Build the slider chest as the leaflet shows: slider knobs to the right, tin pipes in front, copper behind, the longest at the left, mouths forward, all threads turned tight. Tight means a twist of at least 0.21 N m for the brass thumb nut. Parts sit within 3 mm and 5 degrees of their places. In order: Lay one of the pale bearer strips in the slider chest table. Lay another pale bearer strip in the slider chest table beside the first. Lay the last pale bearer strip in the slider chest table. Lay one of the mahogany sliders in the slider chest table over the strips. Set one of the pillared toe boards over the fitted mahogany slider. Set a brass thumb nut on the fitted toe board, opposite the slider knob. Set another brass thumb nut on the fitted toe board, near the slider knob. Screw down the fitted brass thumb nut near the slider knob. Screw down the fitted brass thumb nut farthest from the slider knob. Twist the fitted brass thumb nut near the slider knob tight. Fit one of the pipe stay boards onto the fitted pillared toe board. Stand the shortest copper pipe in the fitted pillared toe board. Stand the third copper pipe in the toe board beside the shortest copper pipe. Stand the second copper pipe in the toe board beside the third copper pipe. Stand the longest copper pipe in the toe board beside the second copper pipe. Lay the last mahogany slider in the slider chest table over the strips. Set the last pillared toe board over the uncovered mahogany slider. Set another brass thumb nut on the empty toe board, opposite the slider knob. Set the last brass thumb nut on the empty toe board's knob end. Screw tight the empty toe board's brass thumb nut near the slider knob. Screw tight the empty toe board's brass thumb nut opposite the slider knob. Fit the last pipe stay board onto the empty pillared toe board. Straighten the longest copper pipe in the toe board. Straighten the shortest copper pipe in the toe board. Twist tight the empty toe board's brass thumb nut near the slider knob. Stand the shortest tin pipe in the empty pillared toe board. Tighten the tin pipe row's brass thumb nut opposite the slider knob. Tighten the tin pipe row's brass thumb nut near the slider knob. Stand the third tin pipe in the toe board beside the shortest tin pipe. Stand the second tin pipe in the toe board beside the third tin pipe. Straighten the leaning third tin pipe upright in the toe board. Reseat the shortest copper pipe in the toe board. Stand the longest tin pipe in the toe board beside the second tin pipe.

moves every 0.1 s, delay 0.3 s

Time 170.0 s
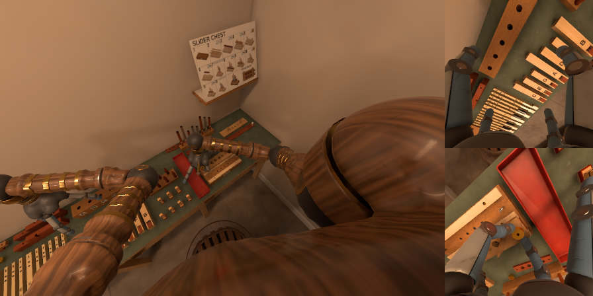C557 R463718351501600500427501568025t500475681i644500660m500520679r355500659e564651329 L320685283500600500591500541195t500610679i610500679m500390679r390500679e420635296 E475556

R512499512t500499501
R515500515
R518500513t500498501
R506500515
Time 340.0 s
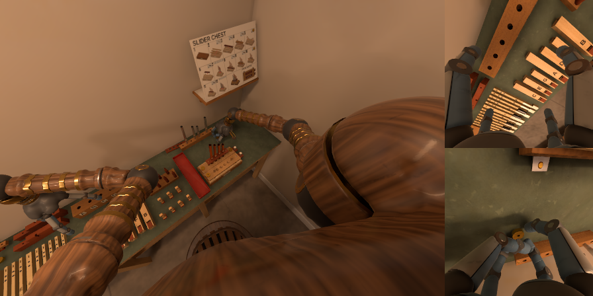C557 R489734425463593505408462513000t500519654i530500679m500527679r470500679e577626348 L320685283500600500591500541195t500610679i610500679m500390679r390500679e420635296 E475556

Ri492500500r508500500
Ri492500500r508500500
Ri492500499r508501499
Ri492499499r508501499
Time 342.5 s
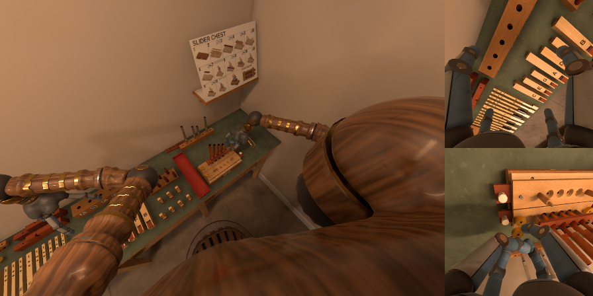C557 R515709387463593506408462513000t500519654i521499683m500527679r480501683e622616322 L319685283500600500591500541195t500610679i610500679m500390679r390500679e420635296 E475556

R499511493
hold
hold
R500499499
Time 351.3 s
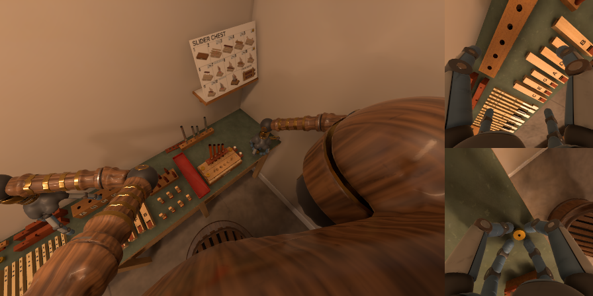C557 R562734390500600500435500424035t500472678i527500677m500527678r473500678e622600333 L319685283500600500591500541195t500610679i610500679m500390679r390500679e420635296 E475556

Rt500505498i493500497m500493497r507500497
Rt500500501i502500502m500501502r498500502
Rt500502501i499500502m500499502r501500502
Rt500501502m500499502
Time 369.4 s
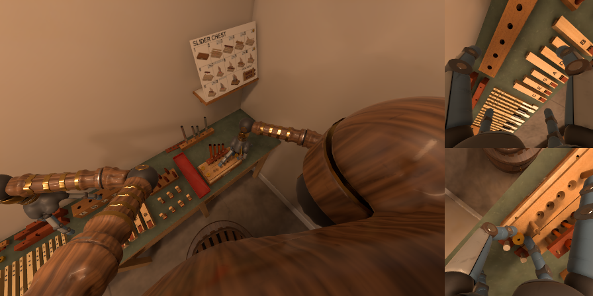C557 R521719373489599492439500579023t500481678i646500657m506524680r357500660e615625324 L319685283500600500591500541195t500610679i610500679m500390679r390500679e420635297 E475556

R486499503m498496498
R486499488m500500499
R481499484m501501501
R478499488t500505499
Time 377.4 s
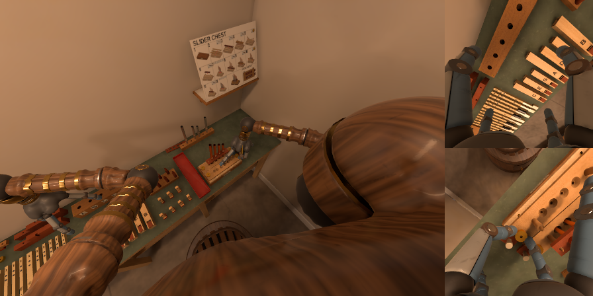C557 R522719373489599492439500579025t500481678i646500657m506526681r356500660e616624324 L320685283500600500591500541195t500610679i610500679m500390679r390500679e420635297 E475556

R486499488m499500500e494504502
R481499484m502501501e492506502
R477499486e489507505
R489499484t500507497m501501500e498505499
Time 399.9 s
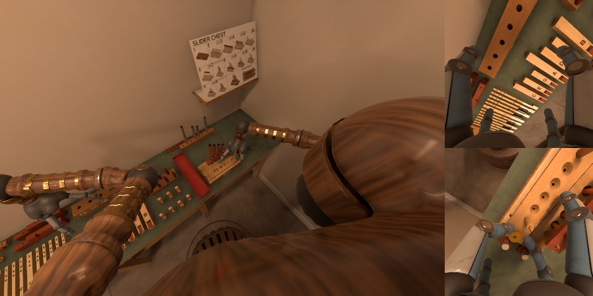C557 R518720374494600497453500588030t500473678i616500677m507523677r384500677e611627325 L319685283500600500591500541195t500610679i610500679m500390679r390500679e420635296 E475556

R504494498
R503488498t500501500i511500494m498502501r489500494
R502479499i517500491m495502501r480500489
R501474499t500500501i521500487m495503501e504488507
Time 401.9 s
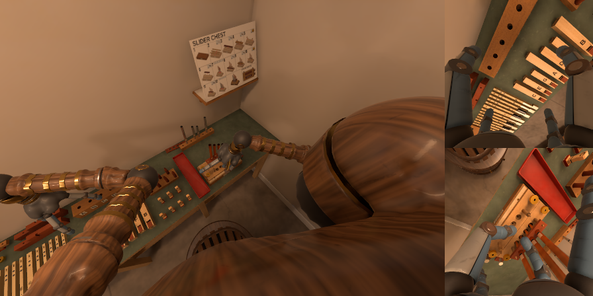C557 R494699348471595511452476584017t500481677i646500657m500517677r358500661e617635310 L319685284500600500591500541195t500610679i610500679m500390679r390500679e420635297 E475556

R477511490502500484500t500498502i502500499m500505503r494500495e442514526
R482512493501501483500t500500501i501500500m500501501r496500496
R488513497500501483500t500503499i495500504m500497499r501500501e448505523
R493515499500501484500t500497502i502500498m500505503r498500498e457495525
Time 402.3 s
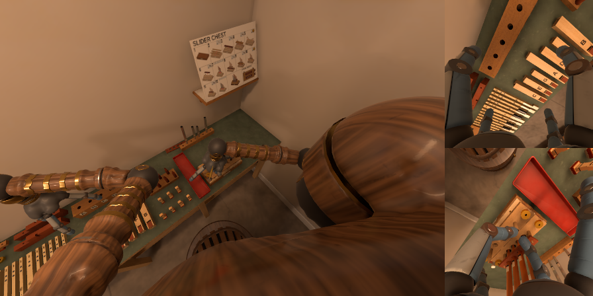C557 R482703342488598513448483584009t500484676i643500660m500513674r359500662e593645322 L320685284500600500591500541195t500610679i610500679m500390679r390500679e420635297 E475556

R498519500500501488500t500496502e470488525
R501521501500501493500e482488519
R502521500r497500497e492495508
R502515500500500499500e497500500
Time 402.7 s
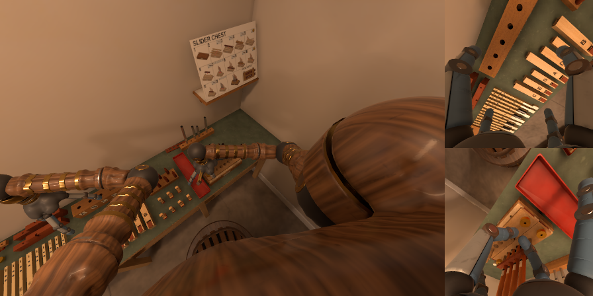C557 R477710340516598513446497584010t500484677i642500661m500514676r356500660e572647332 L320685283500600500591500541195t500610679i610500679m500390679r390500679e421635297 E475556

R501507499r496500496
hold
R500499499500500501500
hold
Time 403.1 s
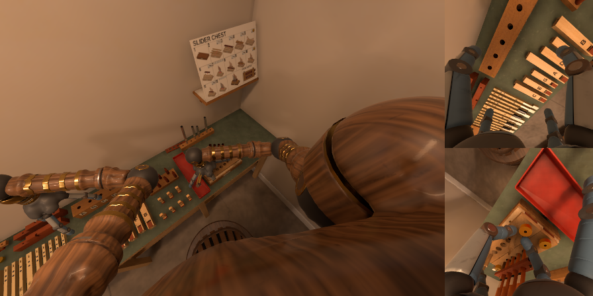C557 R478718341521597513447500585019t500481679i646500658m500519679r357500660e567644336 L320685283500600500591500541195t500610679i610500679m500390679r390500679e420635297 E475556

R499500501r497500497
R495500505
R491499504
R489499493
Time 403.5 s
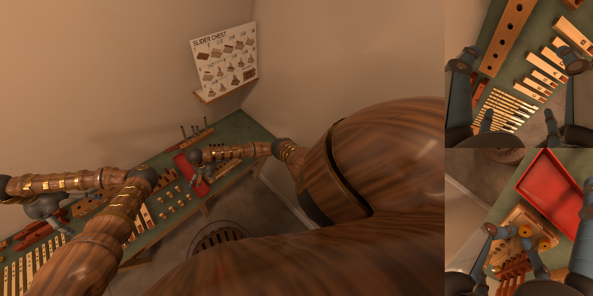C557 R477718341521597513447500585019t500481679i646500657m500519679r357500660e567644336 L320685283500600500591500541195t500610679i610500679m500390679r390500679e421635297 E475556

R486499486r497500497
R480500487t500505498
R482500490t500507497
R496499485t500509496r497500497e496501500
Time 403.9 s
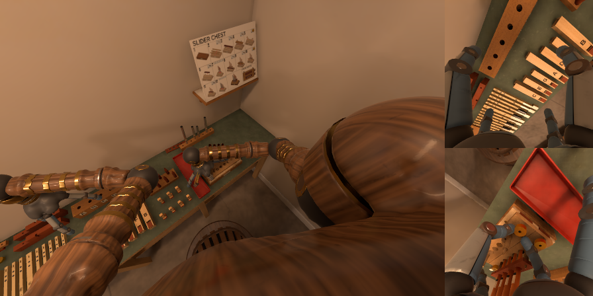C557 R474718340521597512447501585024t500475681i646500657m500519679r358500661e563645336 L320685283500600500591500541195t500610679i610500679m500390679r390500679e420635296 E475556

R510499486t500507497e508491508
R515499499t500501500r497500497e511484515
R516499511t500498501r497500497e514486511
R521500510m496500500r497500497e518492504
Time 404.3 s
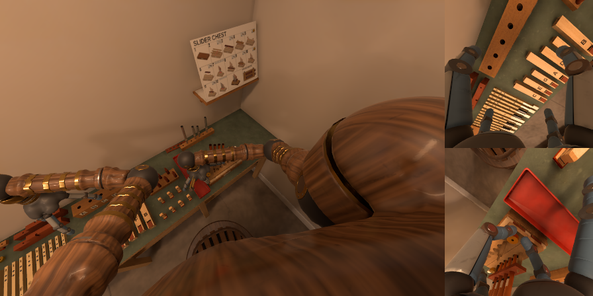C557 R470718335521597513447500585018t500482678i646500657m500519679r359500662e559647336 L320685283500600500591500541195t500610679i610500679m500390679r390500679e421635297 E475556

R519501508m495498499r497500497
R505501514m494493497r497500497
R491499514m496492496
R486499500m498497499r495500496
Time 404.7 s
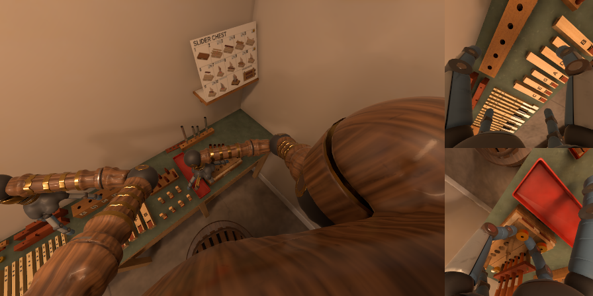C557 R477718338520597513447500585026t500481679i646500657m503526682r361500664e565641340 L320685283500600500591500541195t500610679i610500679m500390679r390500679e421635296 E475556

R485499488m500499500
R480500488t500505498m501501501
R482500490t500507497r495500496
R497499485t500509496m501501500r495500496e496502498
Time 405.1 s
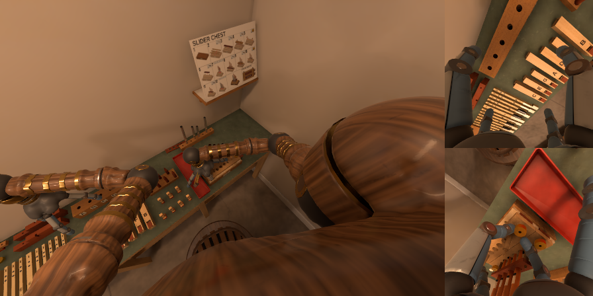C557 R474718340521597512447501585024t500475681i646500657m499519678r362500664e563641340 L320685283500600500591500541195t500610679i610500679m500390679r390500679e420635296 E475556

R510499486t500507496
R515499499t500501499
R516500510t500498501r498500498
R520500510m496499500
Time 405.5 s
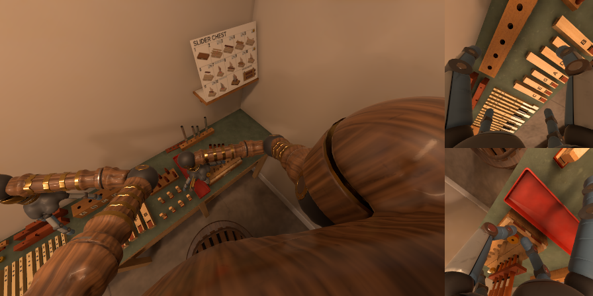C557 R470719335521597513447500585018t500482678i646500657m500520679r355500659e559643339 L320685283500600500591500541195t500610679i610500679m500390679r390500679e421635297 E475556

R518500508m495496499
R505500514m495493498
R491500514m497493497
R486500500m499498499
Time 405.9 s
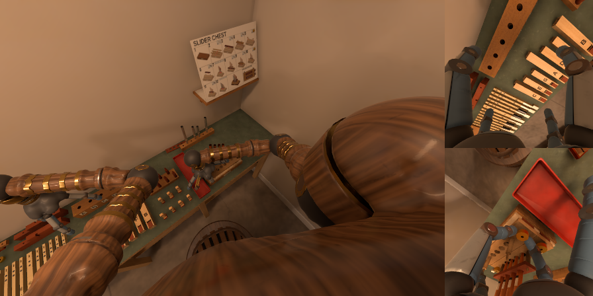C557 R477718338520597513447500585026t500481678i646500657m503526681r356500659e565642339 L320685283500600500591500541195t500610679i610500679m500390679r390500679e421635297 E475556

R485499487e484503501
R480499488t500505498
R482499490t500507497
R496500485t500509496
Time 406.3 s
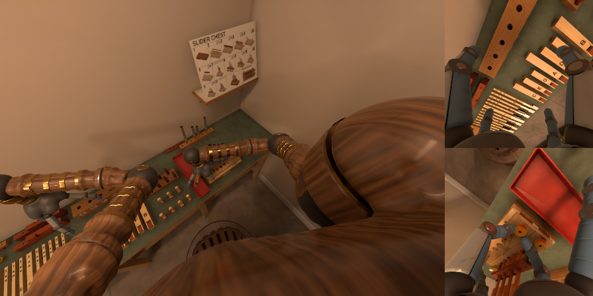C557 R474719340521597512447501585024t500475681i646500657m499519678r356500659e563641340 L320685283500600500591500541195t500610679i610500679m500390679r390500679e420635296 E475556

R510500486t500507497
R515499499t500501499
R516499510t500498501
R520500510
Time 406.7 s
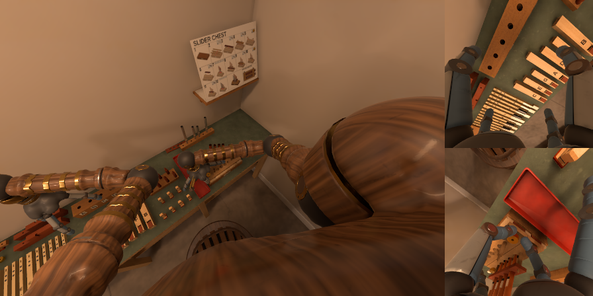C557 R470719335521597513447500585018t500482678i646500657m500519678r356500659e558643339 L320685283500600500591500541195t500610679i610500679m500390679r390500679e421635297 E475556

R518501508m495497499
R505501514m494493498e502494506
R492499514m496493497e489495508
R487499500m498497499
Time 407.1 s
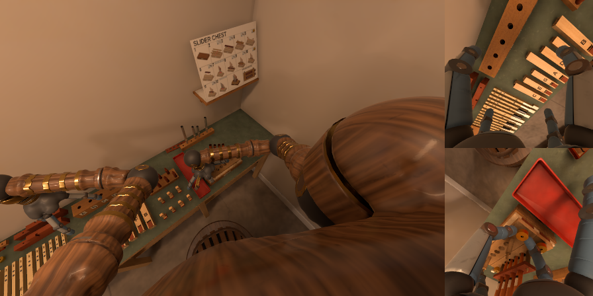C557 R477718338520597513447500585025t500481679i646500657m503526681r356500659e565642339 L320685283500600500591500541195t500610679i610500679m500390679r390500679e421635297 E475556

R485499487m501500500
R480499488
R482499490t500507497
R496500485t500509496m500501500
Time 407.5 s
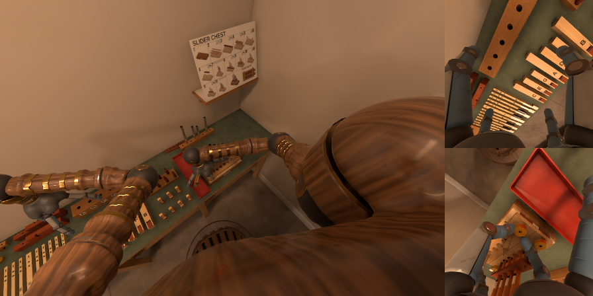C557 R474719340521597512447501585023t500476681i646500657m499519678r356500659e563641341 L320685283500600500591500541195t500610679i610500679m500390679r390500679e420635296 E475556

R510500486t500508496
R515499499t500501499
R516499510t500498501e514492504
R520500510e518492504
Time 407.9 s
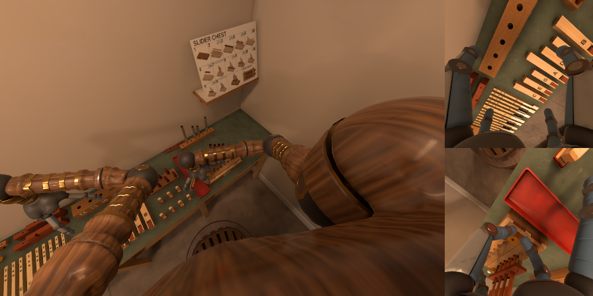C557 R470719335521597513447500585018t500482678i646500657m500519679r356500659e559643339 L320685283500600500591500541195t500610679i610500679m500390679r390500679e421635297 E475556

R518501508m495496499
R504500513m494492498
R491499514m496492497
R487499500m499498499
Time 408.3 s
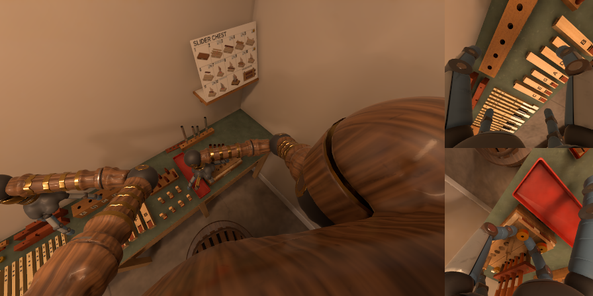C557 R477718338520597513447500585026t500481678i646500657m503526681r356500659e565641340 L320685283500600500591500541195t500610679i610500679m500390679r390500679e421635297 E475556

R485500488
R480500488
R482499490t500507497
R496499485t500509496m501501500e496502499
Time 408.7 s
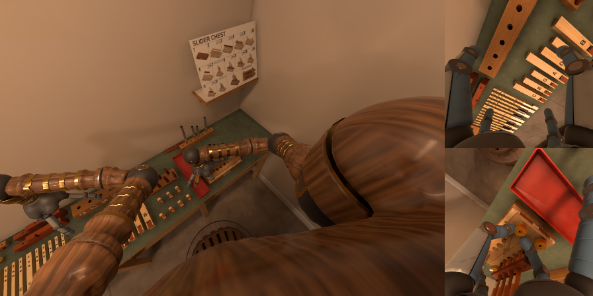C557 R474718340521597512447501585023t500476681i646500657m499518678r356500659e563641340 L320685283500600500591500541195t500610679i610500679m500390679r390500679e420635297 E475556

R510500485t500508497
R515500499t500501499
R516499511t500498501
R520500510
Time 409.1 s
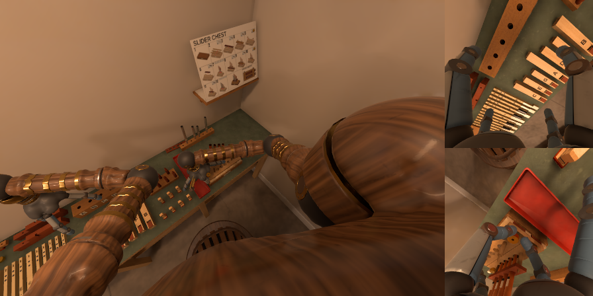C557 R470718335521597513447500585018t500482678i646500657m500519678r356500659e558643340 L320685283500600500591500541195t500610679i610500679m500390679r390500679e421635297 E475556

R520501507t500498501m495497500
R510500508m494492498
R501499509m495491497
R498499505m498497499
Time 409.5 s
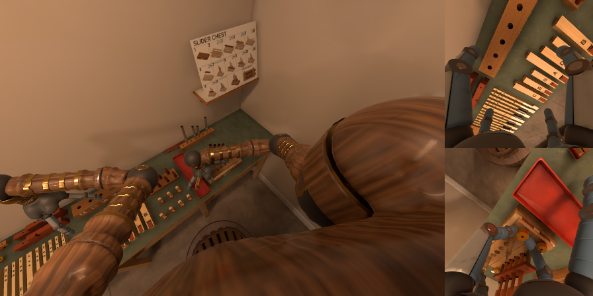C557 R477718338520597513447500585026t500481679i646500657m503527681r356500659e565641340 L320685283500600500591500541195t500610679i610500679m500390679r390500679e421635297 E475556

Rm501500500
hold
hold
Rm500501500
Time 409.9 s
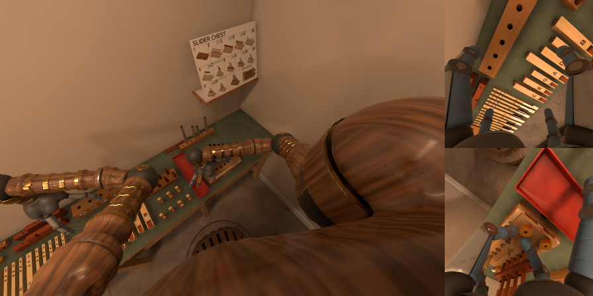C557 R478718341520597513447500585018t500480679i646500657m498518679r356500659e567641340 L320685283500600500591500541195t500610679i610500679m500390679r390500679e420635297 E475556

hold
R501500500
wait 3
R496499503
R492499506
R489500497
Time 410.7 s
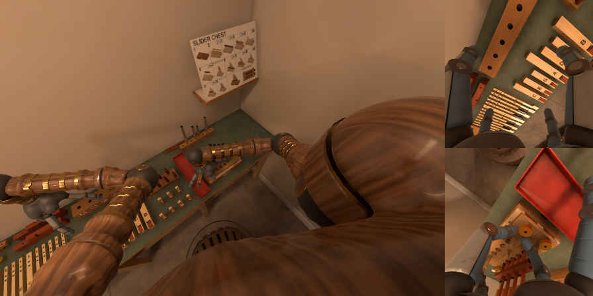C557 R478719341520597513447500585019t500480679i646500657m500519679r356500659e567641340 L320685283500600500591500541195t500610679i610500679m500390679r390500679e420635297 E475556

R487500487e486503500
R482499486t500503499e481503500
R479500490t500506497e480504500
R491500486t500509496e492505497
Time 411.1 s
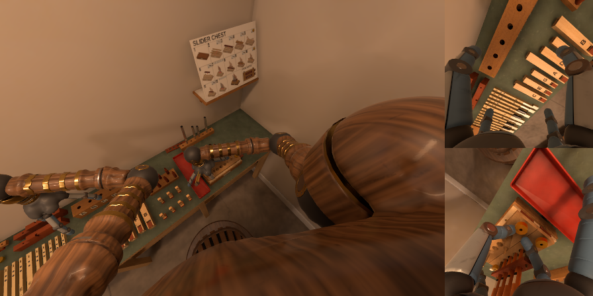C557 R475719342521597513447500585022t500477680i646500657m500519679r356500659e564641340 L320685283500600500591500541195t500610679i610500679m500390679r390500679e420635297 E475556

R507499483t500509496e506504496
R514499494t500503499
R515500509t500499501
R519500511t500498501
